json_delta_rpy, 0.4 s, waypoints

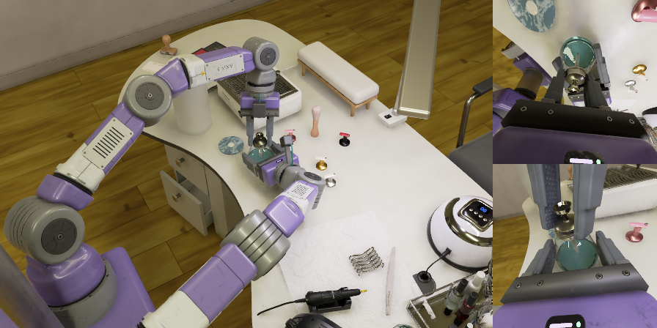R 565 274 31, 1 96 -27, 100 -1 0, 73. L 563 268 83, -21 -28 -93, 83 -56 -2, 37. Camera 121 -494 939, 32 61 -73, 86 -51 -5

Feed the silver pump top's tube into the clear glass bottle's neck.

{"right": {"position": {"x": -0.2, "y": -1.4, "z": -0.8}, "rotation": {"roll": -0.6, "pitch": 0.1, "yaw": 0.1}, "grip": 0.53}, "left": {"position": {"x": -1.0, "y": 0.4, "z": -3.9}, "rotation": {"roll": -2.8, "pitch": 2.1, "yaw": 0.0}, "grip": 0.25}}
